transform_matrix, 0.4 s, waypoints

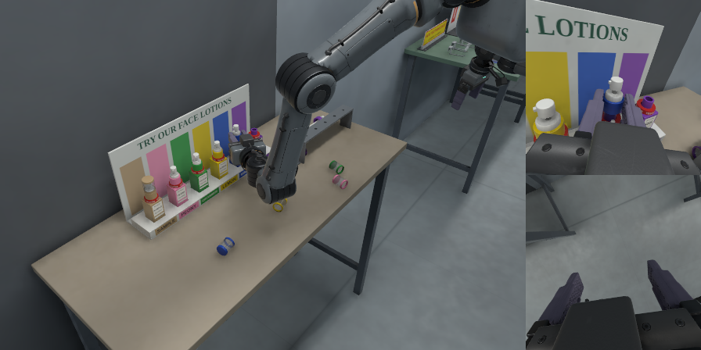R 299 -238 933, 19 -6 -98, 25 -96 11, 94. L 362 576 947, 99 -6 -9, -7 -100 -2, 29. Base. Camera -647 919 1611, 73 -31 -60, -39 -92 0
right matrix: 0.948 0.254 0.190 0.299 0.270 -0.961 -0.060 -0.238 0.168 0.109 -0.980 0.933; gripper: 0.094
left matrix: 0.083 -0.065 0.994 0.362 -0.030 -0.998 -0.063 0.576 0.996 -0.024 -0.085 0.947; gripper: 0.029
base: 0.000 0.000 0.000

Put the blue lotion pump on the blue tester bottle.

right matrix: 0.948 0.254 0.191 0.299 0.270 -0.961 -0.060 -0.238 0.168 0.109 -0.980 0.933
left matrix: 0.083 -0.065 0.994 0.363 -0.030 -0.998 -0.063 0.577 0.996 -0.025 -0.085 0.944; gripper: 0.019
